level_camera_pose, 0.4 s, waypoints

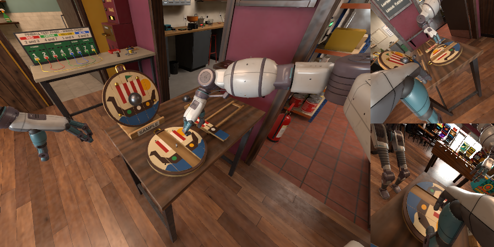R 44 491 518, 3 100 4, -72 5 -69, 31, tips 24 22 136, 24 94 138, 9 54 90. L -439 413 345, 0 100 0, -77 0 -64, 119, tips 21 14 152, 30 -130 154, 6 -130 154. Base. Head -23 41. Camera 1384, 0 65 76, 100 0 0
R511623380503600504428505431031t500500500i500500500m500500500 L390603336500600500423500436119t500500500i500500500m500500500 B500500500 E500500

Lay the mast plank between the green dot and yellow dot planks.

R530626400501600500429500430031t500501501i499500500m500500503
